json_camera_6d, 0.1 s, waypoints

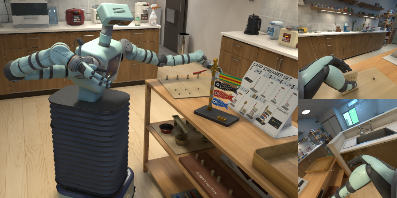R -163 -86 1189, 84 26 48, 28 57 -78, 81, tips 13 -10 103, 18 89 104, 3 90 105. L 477 -147 2098, 15 92 -36, -97 6 -24, 24, tips 13 -21 104, 20 -58 105, 5 -58 105. Base. Camera 732, 3 -92 -39
{"right": {"position": [-0.163, -0.086, 1.189], "rotation": [0.472, -0.784, -0.403, 0.276, 0.566, -0.777], "gripper": 0.081, "thumb": [0.013, -0.010, 0.103], "index": [0.018, 0.089, 0.104], "middle": [0.003, 0.090, 0.105]}, "left": {"position": [0.477, -0.147, 2.098], "rotation": [0.195, -0.382, -0.903, -0.970, 0.064, -0.236], "gripper": 0.024, "thumb": [0.013, -0.021, 0.104], "index": [0.020, -0.058, 0.105], "middle": [0.005, -0.058, 0.105]}, "base": [0.000, 0.000, 0.000]}

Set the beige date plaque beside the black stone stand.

{"right": {"position": [-0.163, -0.086, 1.189], "rotation": [0.471, -0.784, -0.404, 0.276, 0.566, -0.777], "gripper": 0.081, "thumb": [0.013, -0.010, 0.103], "index": [0.018, 0.089, 0.104], "middle": [0.003, 0.090, 0.105]}, "left": {"position": [0.477, -0.148, 2.098], "rotation": [0.195, -0.383, -0.903, -0.970, 0.063, -0.236], "gripper": 0.014, "thumb": [0.013, -0.026, 0.105], "index": [0.020, -0.052, 0.105], "middle": [0.005, -0.052, 0.105]}, "base": [0.000, 0.000, 0.000]}
